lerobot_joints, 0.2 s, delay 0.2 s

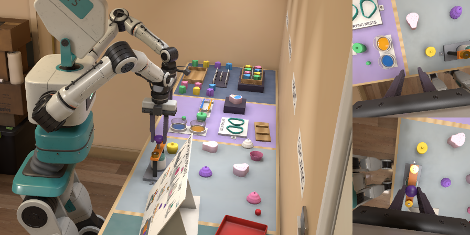R joints 133 -3 -129 94 -41 57 -15, 403 24 145, 0 0 -100, 99 -16 0, 36. L joints -39 132 33 109 117 -69 -151, 428 300 150, 0 0 -100, -19 -98 0, 46. Torso joints 349. Base. Camera 475 -1741 1049, 0 91 -42, 100 2 4
{"right_j1.pos": 132.6, "right_j2.pos": -3.0, "right_j3.pos": -129.1, "right_j4.pos": 94.3, "right_j5.pos": -40.6, "right_j6.pos": 57.1, "right_j7.pos": -14.8, "right_grip.pos": 28, "left_j1.pos": -39.1, "left_j2.pos": 131.9, "left_j3.pos": 33.3, "left_j4.pos": 109.0, "left_j5.pos": 116.9, "left_j6.pos": -68.7, "left_j7.pos": -151.3, "left_grip.pos": 36, "t1.pos": 349.4, "forward.pos": 0.0, "left.pos": 0.0, "turn_left.pos": 0.0}

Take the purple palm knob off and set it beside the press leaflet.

{"right_j1.pos": 133.7, "right_j2.pos": -2.1, "right_j3.pos": -127.9, "right_j4.pos": 93.8, "right_j5.pos": -39.9, "right_j6.pos": 59.3, "right_j7.pos": -15.3, "right_grip.pos": 21, "left_j1.pos": -39.1, "left_j2.pos": 131.9, "left_j3.pos": 33.3, "left_j4.pos": 109.1, "left_j5.pos": 116.9, "left_j6.pos": -68.7, "left_j7.pos": -151.3, "left_grip.pos": 36, "t1.pos": 349.5, "forward.pos": 0.0, "left.pos": 0.0, "turn_left.pos": 0.0}
